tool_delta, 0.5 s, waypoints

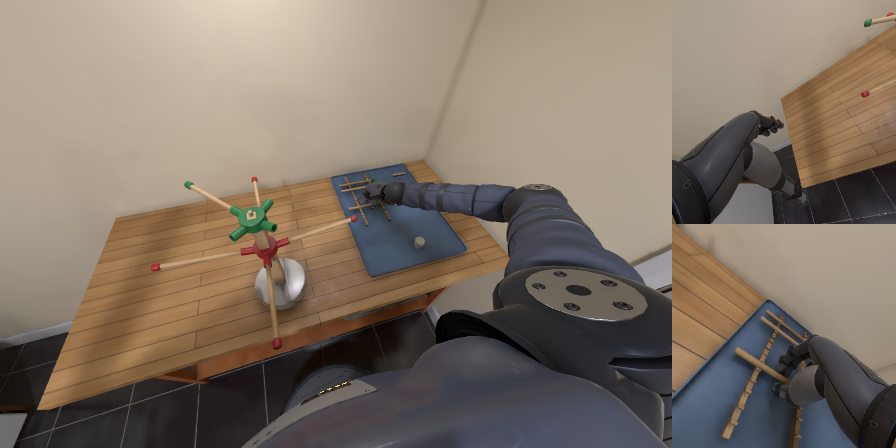R 131 638 607, -4 99 15, -27 -16 95, 16, tips 15 31 125, 23 62 126, 6 62 125, -10 40 66, -22 39 60. L -519 271 48, 0 100 0, 42 0 -91, 96, tips 15 12 123, 21 -106 124, 4 -106 125, -13 -107 122, -28 -104 102. Base. Camera 666, 0 78 62, 100 0 0

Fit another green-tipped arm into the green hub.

R500500501500500500484t500508500i498495500m498493498r500500500l501500499 L500500500 B500500500
